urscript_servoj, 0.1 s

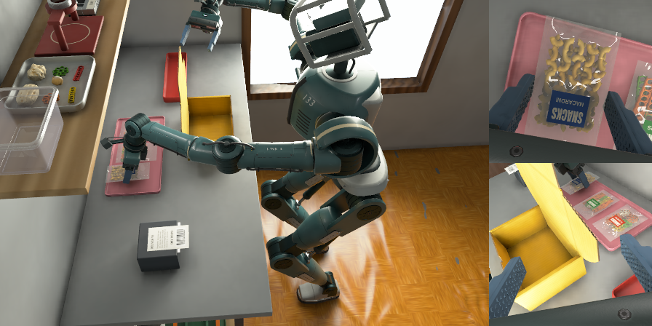R joints 71 89 -60 94 -35 70 -65, 448 -367 252, 38 80 -46, 91 -42 1, 97. L joints 84 -4 -84 29 -110 72 37, 689 40 48, 34 1 -94, 4 -100 1, 71. Torso joints 308. Base. Camera 373 991 1117, -5 -67 -74, -100 7 0
servoj([1.2443, 1.5549, -1.0394, 1.6384, -0.6034, 1.2211, -1.1328]) # right
rq_move(30) # right
servoj([1.4723, -0.0759, -1.4625, 0.5062, -1.9229, 1.2566, 0.6535]) # left
rq_move(90) # left
set_torso([0.308])
set_base([0.000, 0.000, 0.0000])

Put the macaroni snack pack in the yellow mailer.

rq_move(31) # right
servoj([1.4922, -0.0710, -1.4570, 0.5171, -1.9165, 1.2786, 0.6543]) # left
rq_move(96) # left
